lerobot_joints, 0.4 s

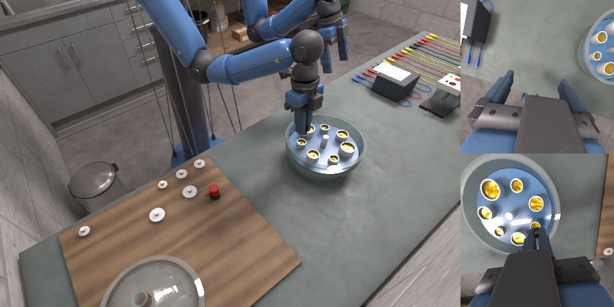R joints -16 27 92 -4 -110 22, 590 -86 144, 16 -3 -99, -14 -99 1, 11. L joints -1 8 126 -1 -111 1, 509 209 183, 39 0 -92, 0 -100 0, 94. Torso joints 747. Base. Camera 850 -601 663, -49 44 -75, 71 70 -5
{"right_j1.pos": -16.0, "right_j2.pos": 26.8, "right_j3.pos": 92.0, "right_j4.pos": -4.4, "right_j5.pos": -110.3, "right_j6.pos": 22.2, "right_grip.pos": 12, "left_j1.pos": -1.2, "left_j2.pos": 7.9, "left_j3.pos": 125.9, "left_j4.pos": -0.6, "left_j5.pos": -110.8, "left_j6.pos": 0.8, "left_grip.pos": 100, "t1.pos": 747.0, "forward.pos": 0.0, "left.pos": 0.0, "turn_left.pos": 0.0}

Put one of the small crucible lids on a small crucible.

{"right_j1.pos": -16.6, "right_j2.pos": 27.1, "right_j3.pos": 90.4, "right_j4.pos": -4.4, "right_j5.pos": -108.8, "right_j6.pos": 22.9, "right_grip.pos": 8, "left_j1.pos": -1.1, "left_j2.pos": 7.9, "left_j3.pos": 125.8, "left_j4.pos": -0.5, "left_j5.pos": -110.8, "left_j6.pos": 0.8, "left_grip.pos": 100, "t1.pos": 747.0, "forward.pos": 0.1, "left.pos": 0.1, "turn_left.pos": 0.0}
